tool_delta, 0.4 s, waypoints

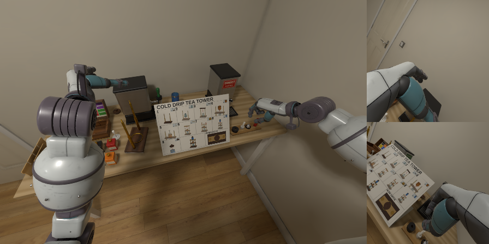R 371 508 512, -10 96 28, -55 -29 79, 7, tips 22 39 153, 24 78 155, 9 54 92. L -273 249 454, 31 34 89, 92 11 -37, 119, tips 21 13 152, 30 -130 154, 6 -130 154. Base. Camera 719, 0 73 69, 100 0 0

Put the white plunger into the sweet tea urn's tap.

R448542545517480467502t500498500i500502500m500500500 L500500500500500500500 B500500500
